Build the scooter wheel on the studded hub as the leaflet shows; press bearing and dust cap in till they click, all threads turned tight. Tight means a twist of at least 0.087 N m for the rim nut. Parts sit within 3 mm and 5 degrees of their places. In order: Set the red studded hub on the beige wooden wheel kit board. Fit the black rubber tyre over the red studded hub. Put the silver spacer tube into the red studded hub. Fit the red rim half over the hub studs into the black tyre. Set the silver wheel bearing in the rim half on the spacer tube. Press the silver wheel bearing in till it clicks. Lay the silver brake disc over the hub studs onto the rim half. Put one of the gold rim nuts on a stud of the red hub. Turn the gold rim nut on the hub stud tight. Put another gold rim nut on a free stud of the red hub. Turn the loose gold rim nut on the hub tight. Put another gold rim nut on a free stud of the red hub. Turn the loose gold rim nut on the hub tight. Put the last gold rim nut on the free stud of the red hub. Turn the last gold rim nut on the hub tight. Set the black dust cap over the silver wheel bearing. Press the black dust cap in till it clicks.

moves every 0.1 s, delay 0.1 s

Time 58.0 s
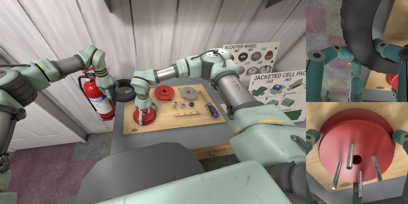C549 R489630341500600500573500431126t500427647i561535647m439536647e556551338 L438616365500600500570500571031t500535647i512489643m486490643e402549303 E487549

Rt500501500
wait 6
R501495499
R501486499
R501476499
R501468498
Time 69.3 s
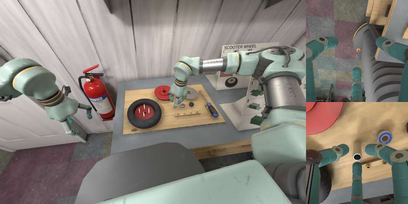C549 R535624356500600500573500431031t500476646i521512647m480512647e597545327 L422601309500600501570500571070t500543647i537479647m463479647e366542266 E487549

hold
hold
Rt500505500i496497500m505497500 L501499499
hold
Rt500505500i496497500m505497500
Rt500505500i495497500m505497500
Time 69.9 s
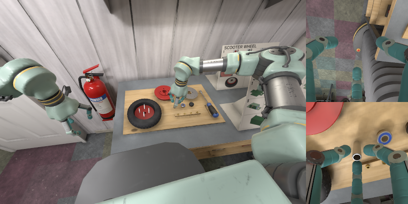C549 R535624356500600500573500431022t500481646i517510647m484510647e597545327 L422602309500600501570500571070t500543647i537479647m463479647e366542266 E487549

Rt500505500i495498500m505497500
Rt500505500i495497500m505497500
Rt500505500i495497500m505497500
Rt500501500i498499499m502498499
Rt500504497i493496496m507495495
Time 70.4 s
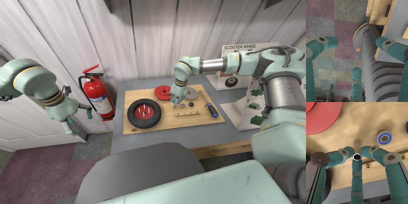C549 R535624356500600500573500431012t500486647i513507648m488507648e597545327 L422602309500600500570500571070t500543647i537479647m463479647e366542266 E487549

Rt500508495i488493493m513493492
Rt500511494i486492492m515492491
Rm514493492
hold
hold
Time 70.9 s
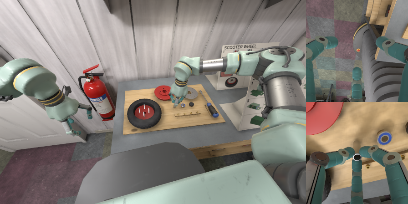C549 R535624356500600500573500431010t500487646i512506647m489506647e597545327 L422602309500600500570500571070t500543647i537479647m463479647e366542266 E487549

Ri486493492
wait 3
R500481499
R500463499
R499448499
R496444497
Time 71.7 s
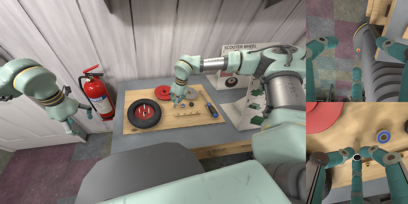C549 R535620356500600500573500431010t500487646i512506646m489506647e597543327 L422602309500600500570500571070t500543647i537479647m463479647e366542266 E487549

R485452493
R475463490500496499500
R475477491500477499500
R483487494500455499500
R493494496499436500500e489487502
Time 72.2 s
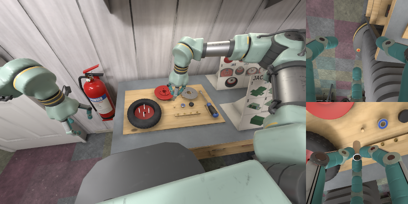C549 R530604355500600500576500435010t500487646i512506646m489506647e594533327 L422601309500600501570500571070t500543647i537479647m463479647e366542266 E487549

R495497497499430500500
R480498492500442500500
R461499486500461500500
R443499480500476500500
R434499478500485500500
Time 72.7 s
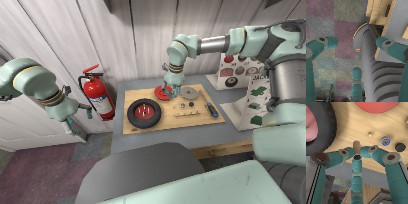C549 R524602353500600500600500504010t500487646i512506646m489506647e588529329 L422601309500600501570500571070t500543647i537479647m463479647e366542266 E487549

R430499477500489501500
R431500477500490501500
R435503477500491501500
R443506479500491500500t500509496i486494492
R460505485
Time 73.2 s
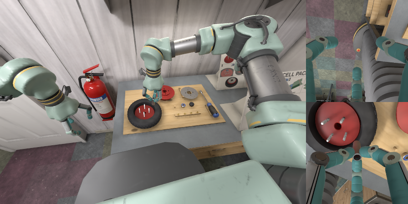C549 R499603345501600500598500521010t500487646i512506646m489506647e567528335 L422601309500600500570500571070t500543647i537479647m463479647e366542266 E487549

R477503491501496500500
hold
hold
hold
R502499499500500501500
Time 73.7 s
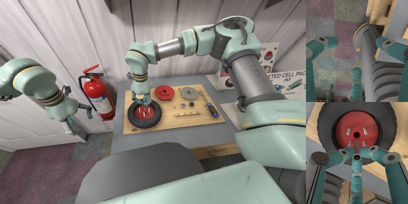C549 R489604342501600500597499526010t500487646i512507646m489506647e557529336 L422601309500600501570500571070t500543647i537479647m463479647e367542266 E487549

L501499499
hold
R501501499
R501508499
R502518500499500500500
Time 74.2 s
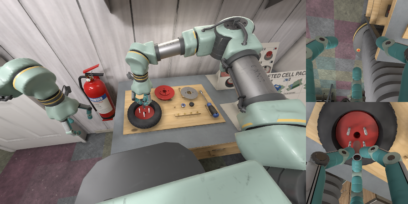C549 R489605342500600500597500526010t500487646i512507646m489506647e557530336 L422601309500600501570500571070t500543647i537479647m463479647e366542266 E487549

R502528500
R502534500
R501531499
R501525499
R502517498
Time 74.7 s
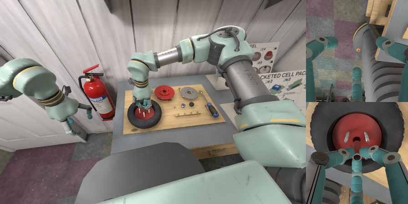C549 R489614342500600499597500526010t500487646i512507646m489506647e556536338 L422601309500600500570500571070t500543647i537479647m463479647e366542266 E487549

R503511497
hold
R502503499
hold
hold
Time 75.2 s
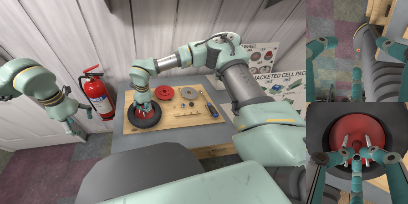C549 R489619341500600499597500526010t500487646i511507646m489506647e556539338 L422601309500600501570500571070t500543647i537479647m463479647e366542266 E487549

R501499499
hold
hold
hold
R502499499
hold
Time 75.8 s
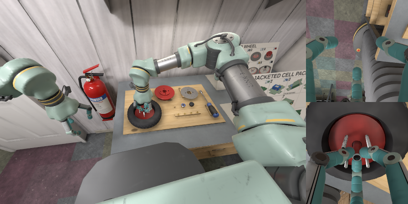C549 R489619341500600499597500526010t500487646i511507646m489506647e556539338 L422601309500600501570500571070t500543647i537479647m463479647e366542266 E487549

hold
Rt500505498i493496497m508496496
Rt500501500i499500500m501500500
Rt500498500i501501500m499501500
Rt500497500i502501500m498501500
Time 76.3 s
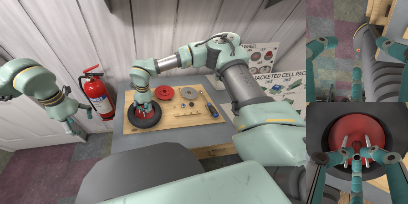C549 R489619341500600499597500526012t500486647i512507647m487507647e556539338 L422601309500600501570500571070t500543647i537479647m463479647e366542266 E487549

Rt500496499i503502499m497502499
Rt500497500
Rt500497500m498501500
hold
hold
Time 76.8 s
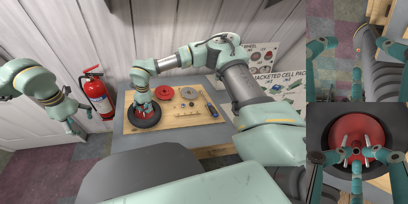C549 R489619341500600499597500526019t500482646i515509646m484509647e556539338 L422601309500600501570500571070t500543647i537479647m463479647e366542266 E487549

hold
hold
Rt500498501
R501494499
R501486499
R501478499
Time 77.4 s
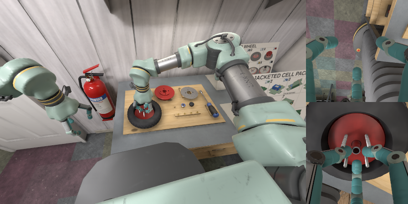C549 R489619341500600499597500526021t500481646i515510646m484509647e556539338 L422601309500600501570500571070t500543647i537479647m463479647e366542266 E487549

R501473499t500501500m499501500
R501475499
R502482499i501500501
hold
hold
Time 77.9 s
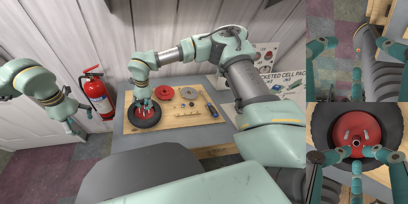C549 R489611341500600499597500526021t500481646i516510646m483510647e557534337 L422601309500600501570500571070t500543647i537479647m463479647e366542266 E487549

hold
hold
R501499499t500499501
Rt500491504i508504503m493504503
Rt500470506i525514505m475514505
Rt500452503i543525503m457525503
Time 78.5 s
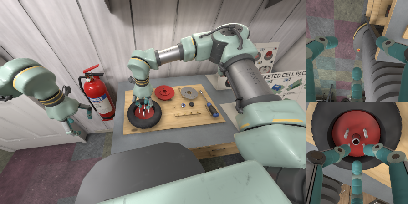C549 R489610342500600499597500526031t500476649i520512649m480512649e557533337 L422601309500600501570500571070t500543647i537479647m463479647e366542266 E487549

Rt500452497i545526497m454526497
Rt500464494i532519494m468519494
hold
hold
hold
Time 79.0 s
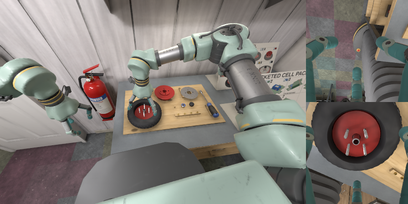C549 R489611341500600499597500526142t500418647i569540647m431540647e557533337 L422601309500600501570500571070t500543647i537479647m463479647e366542266 E487549

R513499515501499500500t500501500
R524498531501498500500
R535498547501497501500
R540498553500496501500
R542498555500496501500
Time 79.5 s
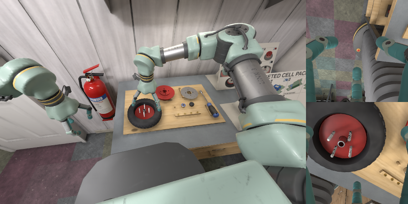C549 R496610350500600500596500528142t500419647i570541647m430541647e562533337 L422601309500600501570500571070t500543647i537479647m463479647e366542266 E487549

R542498555500496500500t500499499
R542498554501496500500
R541497554501496500500
R541498554501496500500
R540500552501496500500
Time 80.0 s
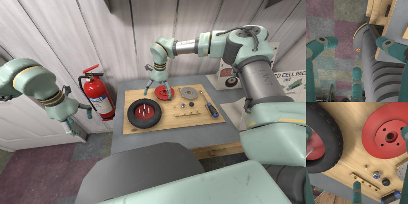C549 R511610371500600500594500533142t500418646i570541647m430541647e570534336 L422601309500600501570500571070t500543647i537479647m463479647e366542266 E487549

R533509543501496500500
R525518531
R515518517500497500500
R508512508
hold
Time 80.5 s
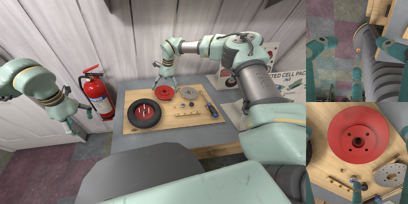C549 R521615385499600500593501537142t500418646i570541647m430541647e570538336 L422601309500600500570500571070t500543647i537479647m463479647e366542266 E487549

hold
hold
hold
R500509499
R500520499
R500529499500501499500
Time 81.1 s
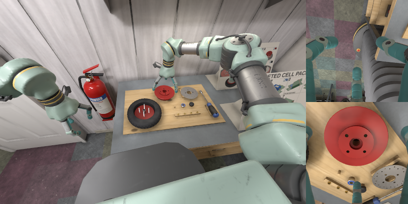C549 R521617386499600500592501538142t500418646i570541647m430541647e570541337 L422601309500600501570500571070t500543647i537479647m463479647e366542266 E487549

R500531499
R500527499
R500521498501500500500
R501513498
hold
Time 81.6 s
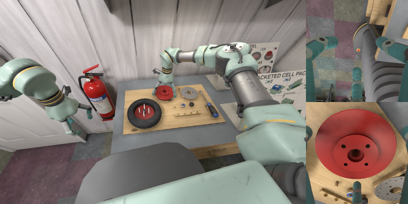C549 R521627386500600500593500537142t500418646i570541647m430541647e569547337 L422601309500600500570500571070t500543647i537479647m463479647e366542266 E487549

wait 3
Rt500505500i497498500m503498500
Rt500506500i496497500m504497500
Rt500505500
Rt500504500i497498500m504498500
Rt500499501i496498500m499500500
Rm499500500
Rt500505502i495497502m507496502
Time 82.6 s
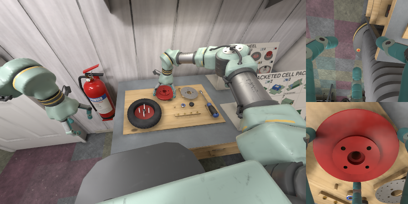C549 R521628386500600501593500538137t500422647i565537647m433539646e569547337 L422601309500600501570500571070t500543647i537479647m463479647e366542266 E487549

Rt500518503i480488504m523487504
Rt500530503i464479502m538478502
Rt500533502i458476499m542475500
Ri459477499
Rm541474500
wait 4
R501494499
R501487499
R500470499
